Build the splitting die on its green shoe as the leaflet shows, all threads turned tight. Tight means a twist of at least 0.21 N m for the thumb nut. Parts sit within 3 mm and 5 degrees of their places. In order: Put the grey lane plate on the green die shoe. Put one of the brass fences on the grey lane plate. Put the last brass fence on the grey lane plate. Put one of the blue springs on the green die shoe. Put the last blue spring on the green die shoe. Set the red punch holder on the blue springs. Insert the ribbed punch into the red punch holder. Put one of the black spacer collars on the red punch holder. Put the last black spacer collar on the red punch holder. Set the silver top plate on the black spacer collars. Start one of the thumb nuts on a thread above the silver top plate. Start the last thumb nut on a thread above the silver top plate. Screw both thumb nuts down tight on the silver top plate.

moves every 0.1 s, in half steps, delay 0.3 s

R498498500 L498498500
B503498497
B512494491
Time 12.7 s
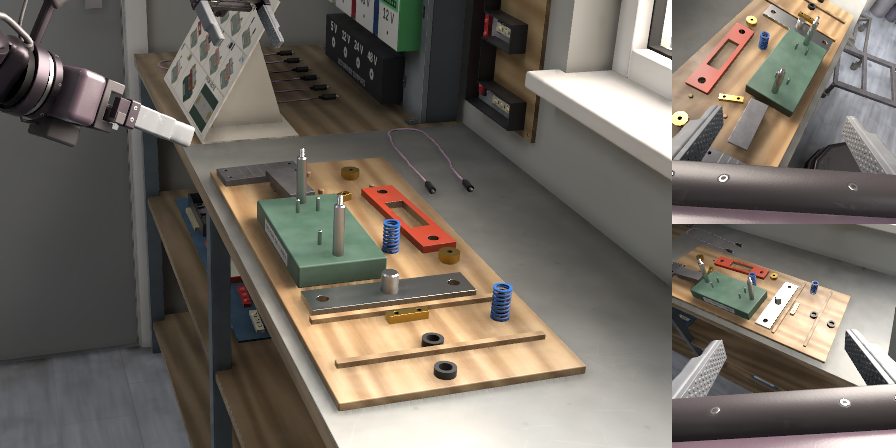C524 R458586506565549558571488431110e426479466 L471606665542564435426482435110e371531691

B523489483
R506504499 B532485475
B538481469
B542479467
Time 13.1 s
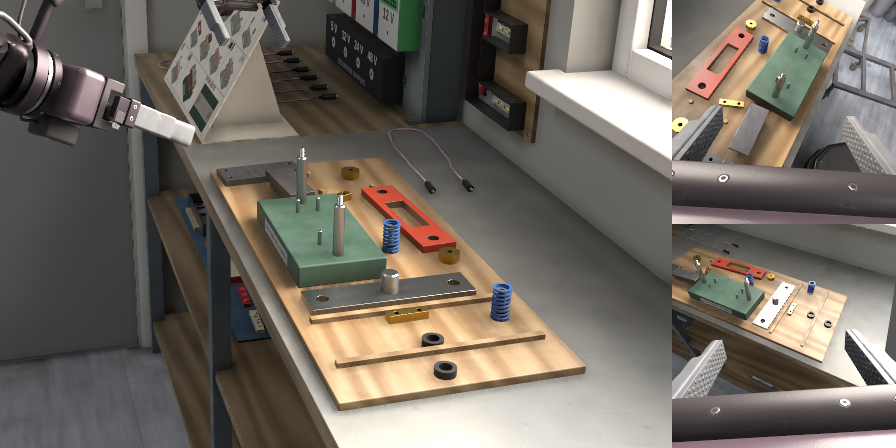C524 R459585505566549557570488430110e427479465 L475605663541563434425482436110e375531690

B541479468
L492496497 B537481471
B529485477
B519491484
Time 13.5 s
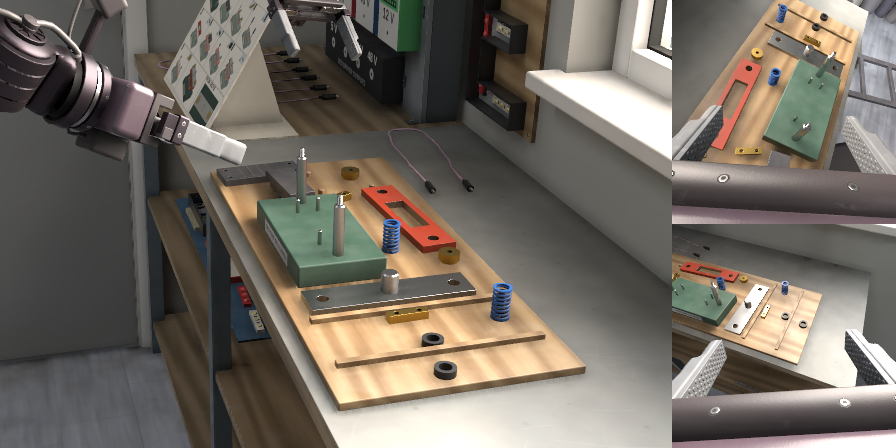C524 R474586495571550551563488423110e436479459 L506606652534564431420482444110e404531688

B508496493
R490494506
hold
hold
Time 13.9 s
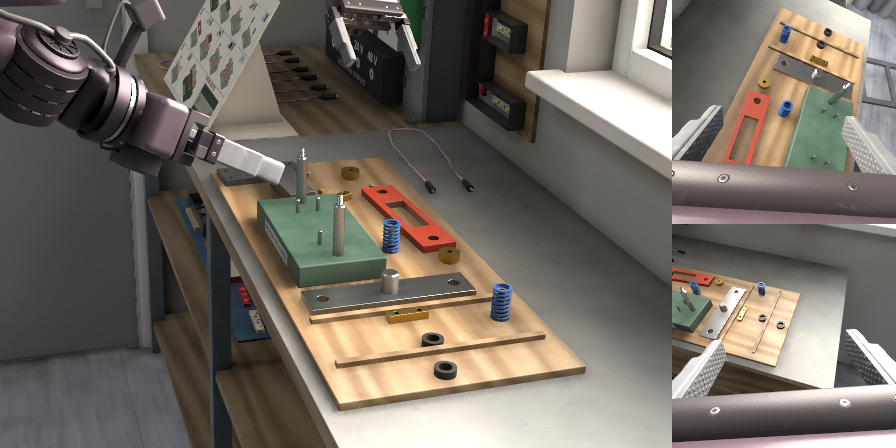C524 R483587487574550546558489419110e443480453 L524606641529564429416482449110e427531684

hold
hold
hold
hold
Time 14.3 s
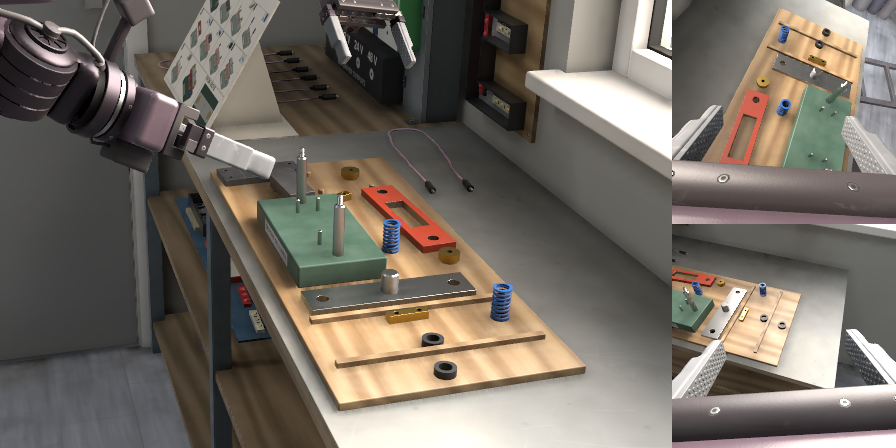C524 R481586488574549546558488420110e443479453 L521605642530563429416482449110e428531684

hold
hold
hold
R498504500 L498504500
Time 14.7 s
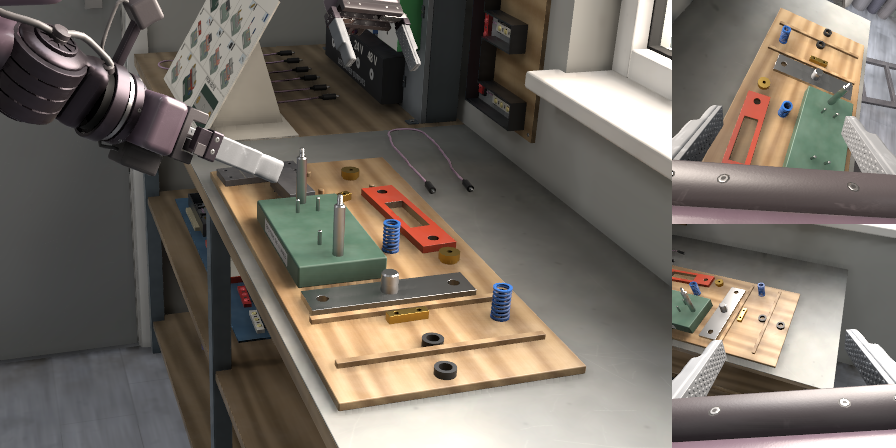C524 R482586487574550546558488420110e444479453 L523606641530564429416482449110e428531684

R500514500e500514500 L500516500e506516496
R500526500e500526504 L498528500e504530498
R498538500e500538502 L498536500e504540498
R496546502e500546496 L498544500e506546496
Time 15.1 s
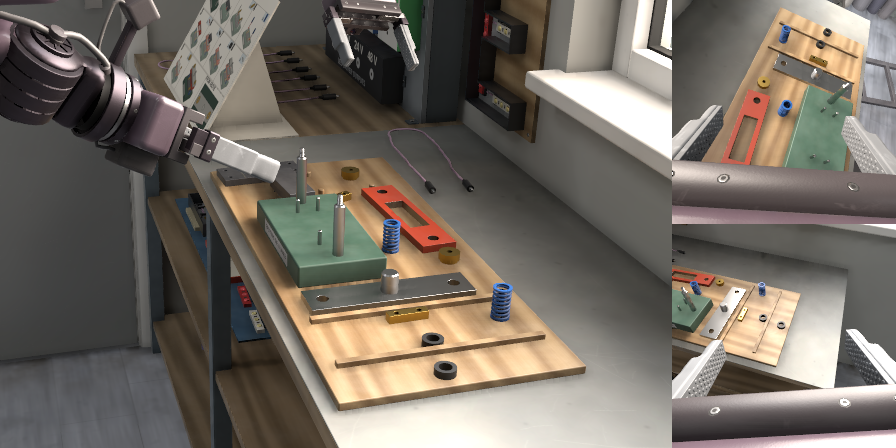C524 R482587487574549546558488420110e444480453 L522606642530564429416482449110e428531684

R496548502e500550494 L496548500e506546494
R498542500e500542498 L496542500e504542496
R498538500e500538500 L498538500e504540496
R496538500e500538500 L498538500e504540496
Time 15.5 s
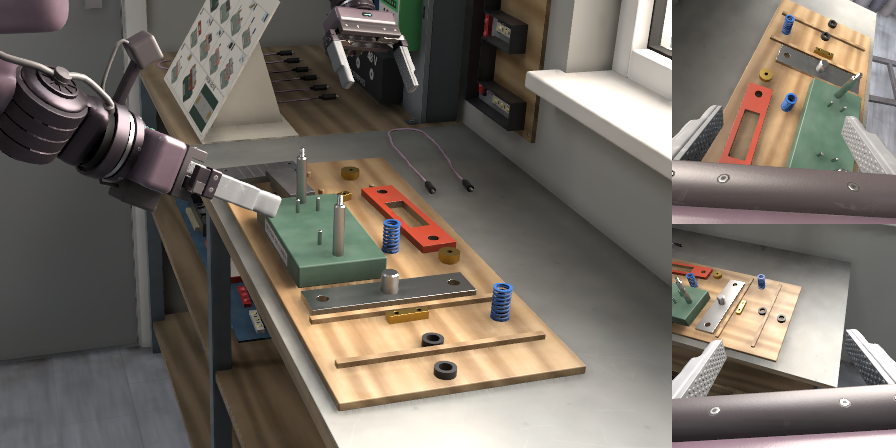C524 R482596487574550546558488420110e444488452 L523616641530564429416482449110e429540683

R496536500e500536502 L496536502e504538498
R498536500e500536502 L496536502e504540498
R498538502e500538502 L498538500e504540496
R496540502e500542500 L498542500e506542496
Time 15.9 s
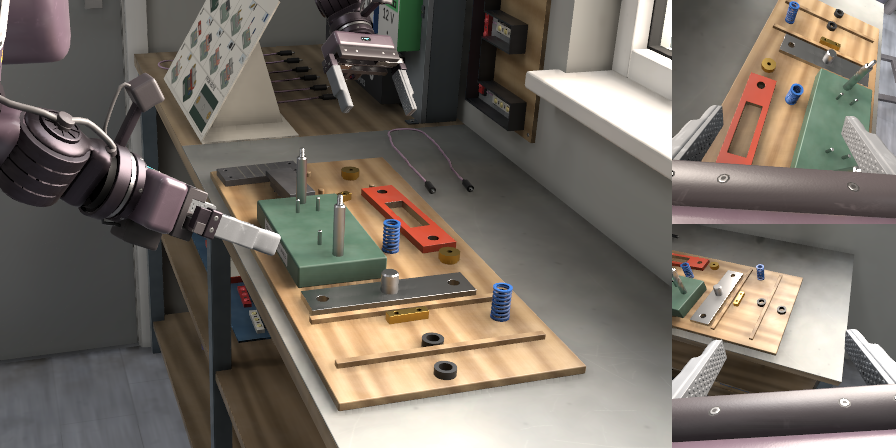C524 R482606487574549546558488420110e444498452 L523625641530564429416482449110e429549683

R496538500e500538502 L498538500e504542496
R498540500e500540500 L498538500e504542498
R498540500e500540500 L496540500e504542498
R498538500e500538502 L496538500e504540498
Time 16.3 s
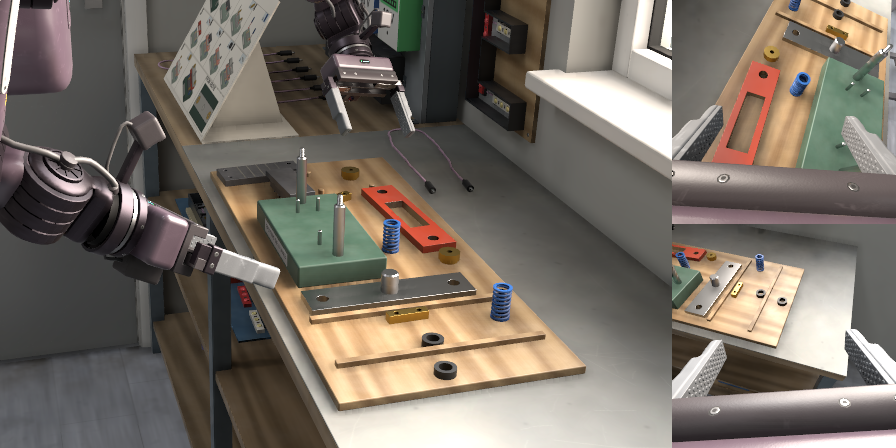C524 R482615487574549546558488420110e444507452 L523634642530564429416482449110e429558683

R498532500e500532506 L498532500e502538498
R498522502e500524510 L498522502e502534500
R496512502e500512506 L498510502
hold
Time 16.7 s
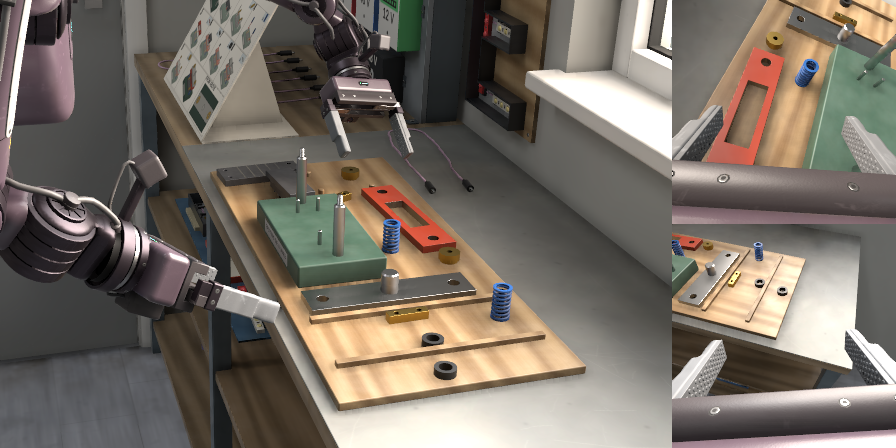C524 R482624487574549546558488420110e444516452 L522643641530564429416482449110e429567683

hold
hold
hold
L496500502500498500460
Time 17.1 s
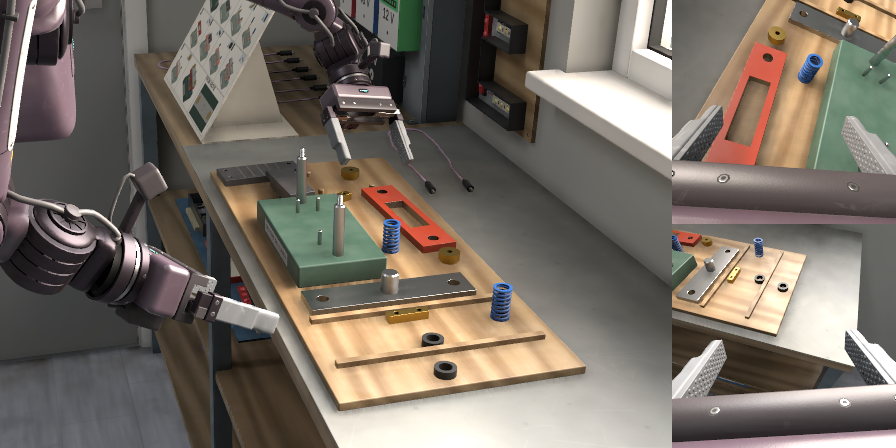C524 R482626487574550546558488420110e443519453 L523645642530564429416482449110e428571684

L490502508502492500460
L479502515506486500460
L471502523510478502500
L465504528510470504460
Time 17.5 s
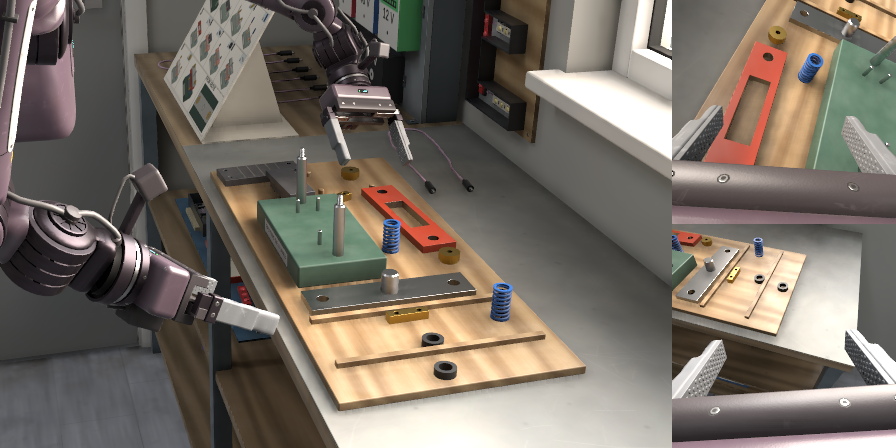C524 R482626487574550546558488420110e443519453 L522645642531564430417482447110e428571684

L461504530510468504471
L461506532512468505500
L461506532512466507500
L459504532510466506500
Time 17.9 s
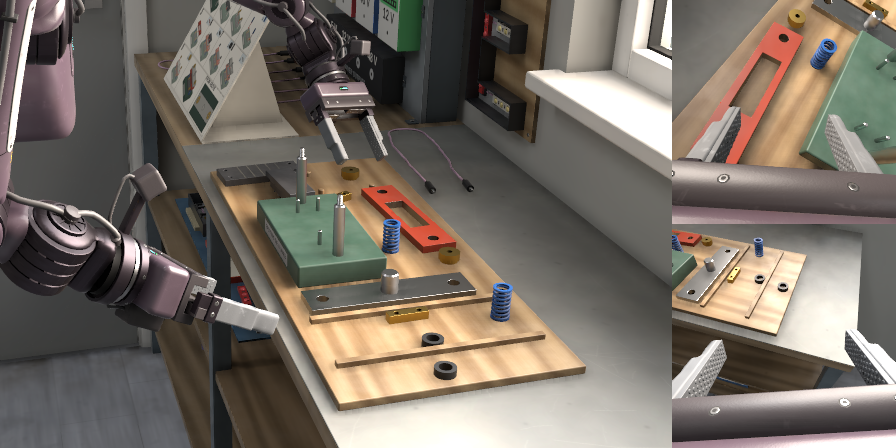C524 R482626487574549546558488420110e444519453 L516646647541569441429484432070e417571690

L459504532510468506500
L458506534510468508500
L457508532510466510500
L457508532508466510500
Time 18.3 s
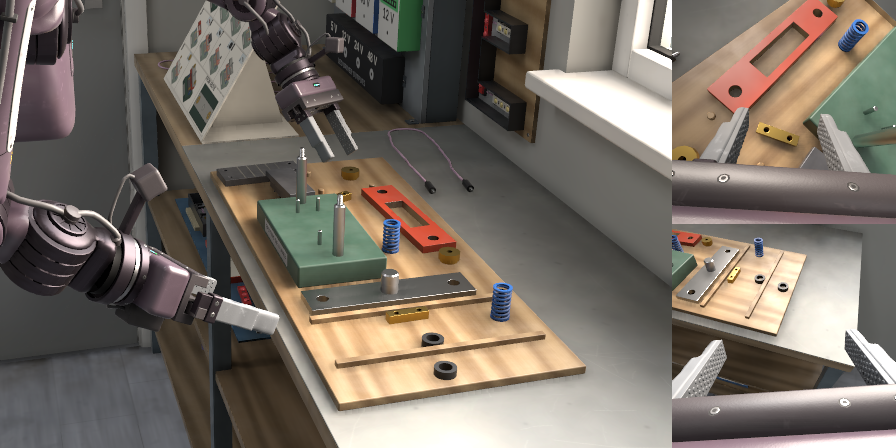C524 R482626487574549546558488420110e443519453 L507647654551576459449488415063e403570694

L457508532508468510500
L457508532508468510500
L457510532508468510500
L455510532506466510500
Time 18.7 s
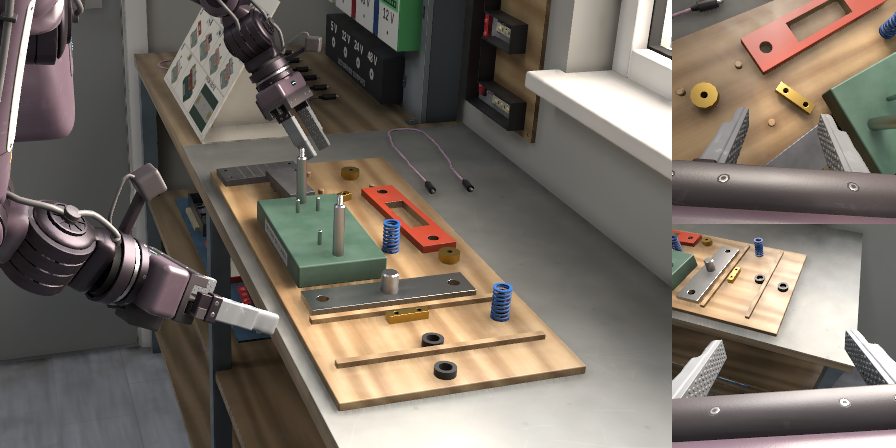C524 R482626487574549546558488420110e444519453 L498649662553582478474491404063e393568695

L453510532503466512500
L455512532503468512500
L455514532503468512500
L455516530503468514500
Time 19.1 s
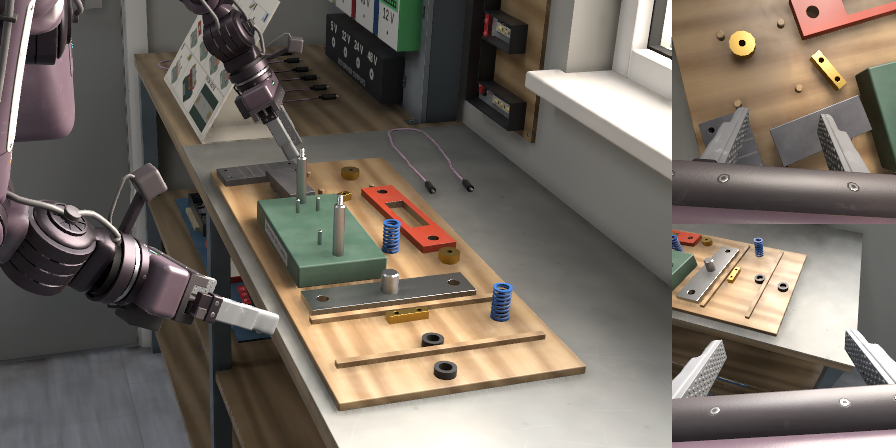C524 R482626487574549546558488420110e443519453 L488652669550587495500495400063e387566695

L459518526501470512500
L467520521502476508500
L473522515502484506500
L482522509500490506500
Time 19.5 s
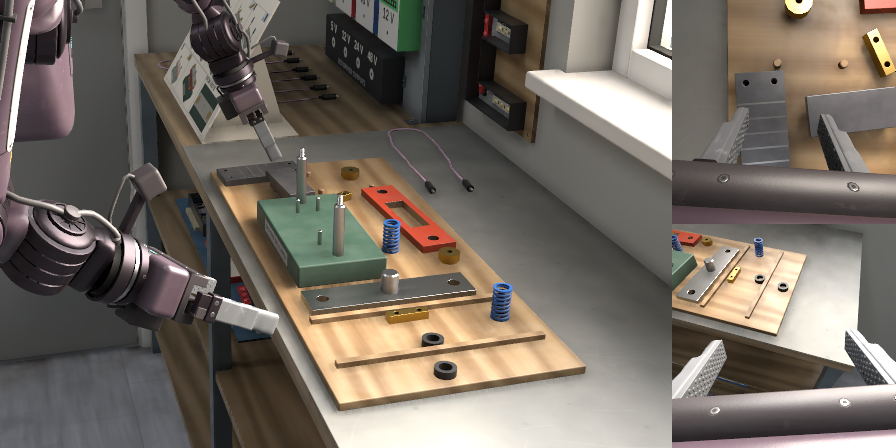C524 R482626487574549546558488420110e443519453 L479655676540591509525498403063e385566695

L492514506500494504500
L498504500500498500500
hold
hold
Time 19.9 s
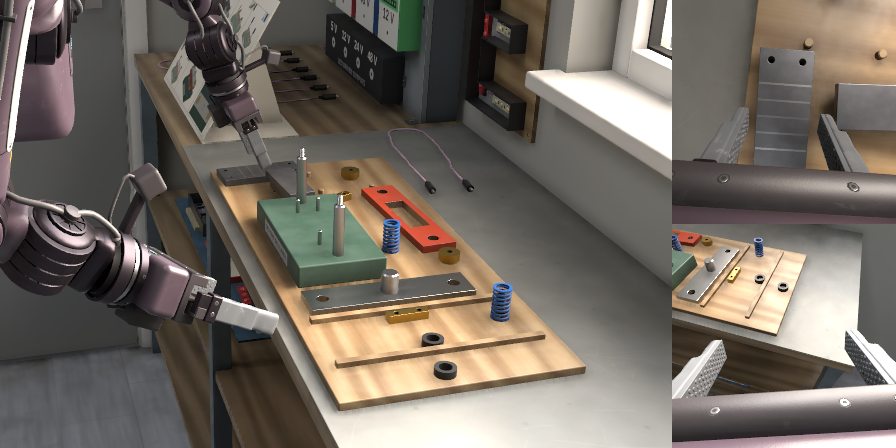C524 R482626487574549546558488420110e443519453 L474660679535593513536500407063e385566695

hold
L498498500
hold
L498496500
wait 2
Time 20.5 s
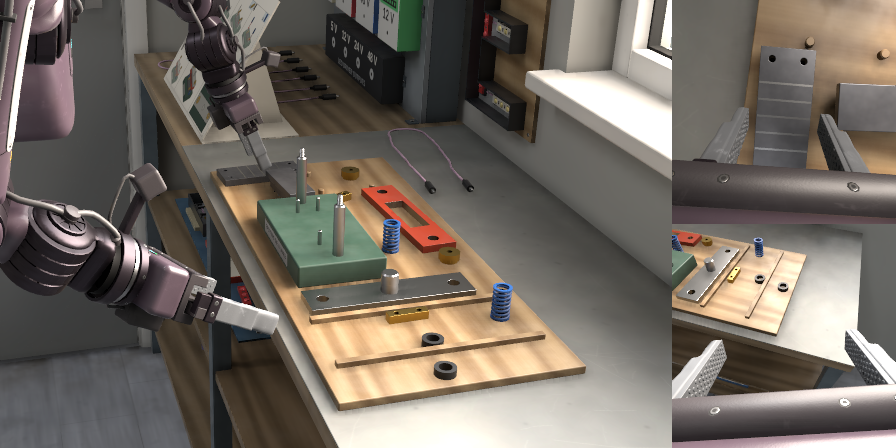C524 R482626487574549546558488420110e443519453 L474660679535593513536500407063e385567695

hold
L502512500
L508524502
L506524502500498502500
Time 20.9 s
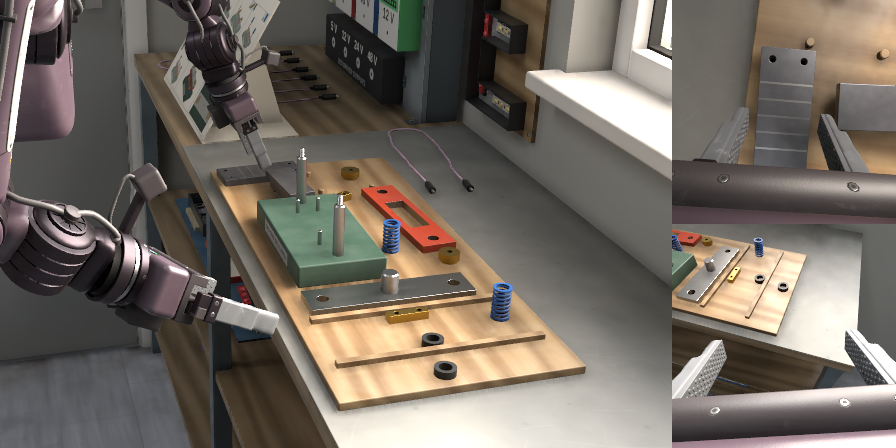C524 R482626487574549546558488420110e444519453 L474660679535593513536500407063e385567695

L500520500
L498516500500500500500
L496512500
hold
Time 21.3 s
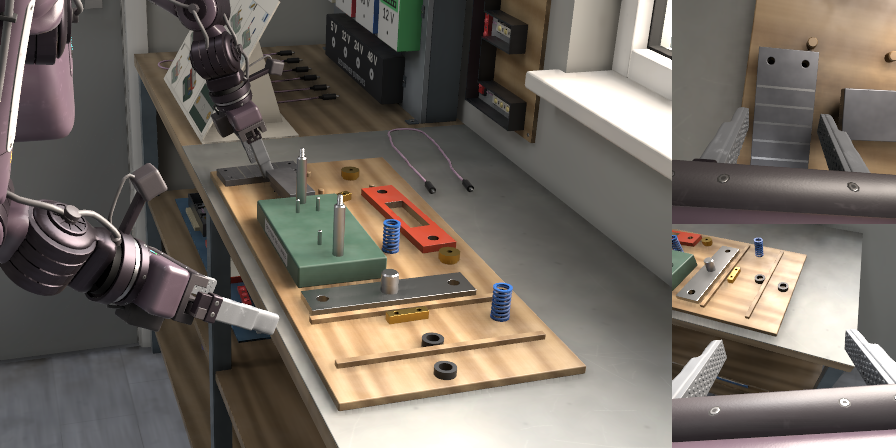C524 R482626488574550546558488420110e444519453 L475664679534593513537500407063e387568695

hold
hold
L500498500500500500460
L500498500500500500460
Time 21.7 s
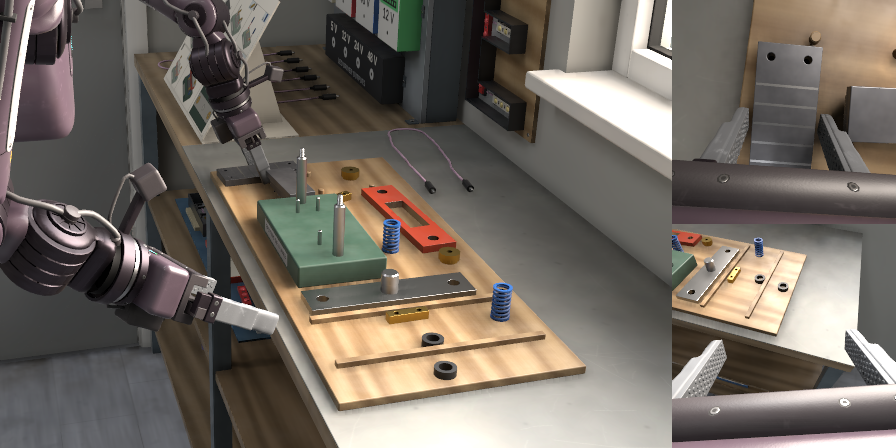C524 R482626487574549546558488420110e444519453 L475666679534593513537500407063e388569695

L498498500500500500460
hold
hold
L498500498500500498490
Re488496499 L498500498500500498490
